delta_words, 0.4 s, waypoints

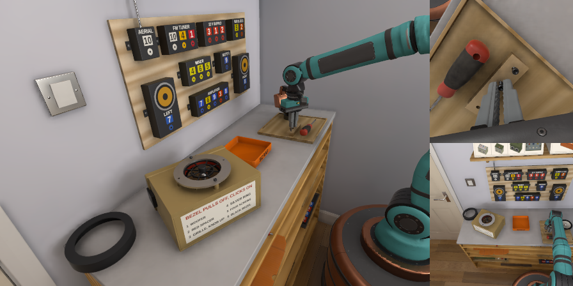R 311 433 951, 0 100 0, -95 0 -32, 7. Camera 1301, -5 46 89, 99 10 0

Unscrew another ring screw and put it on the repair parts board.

R right 1 open 15
